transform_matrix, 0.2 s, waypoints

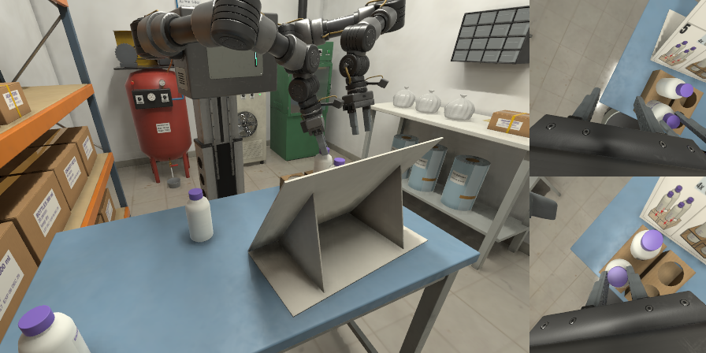R 453 146 996, 26 27 -93, 73 -69 0, 31. L 476 292 1045, 31 2 -95, 8 -100 0, 60. Base. Camera 1018 -436 1294, -76 47 -45, 53 85 -1
right matrix: 0.638 0.726 0.255 0.453 0.673 -0.687 0.274 0.146 0.375 -0.003 -0.927 0.996; gripper: 0.031
left matrix: 0.945 0.083 0.315 0.476 0.080 -0.997 0.024 0.292 0.316 0.003 -0.949 1.045; gripper: 0.060
base: 0.000 0.000 0.000

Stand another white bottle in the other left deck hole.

right matrix: 0.638 0.726 0.257 0.453 0.672 -0.688 0.275 0.147 0.376 -0.003 -0.927 0.987; gripper: 0.060
left matrix: 0.945 0.083 0.315 0.476 0.080 -0.997 0.024 0.291 0.316 0.003 -0.949 1.045
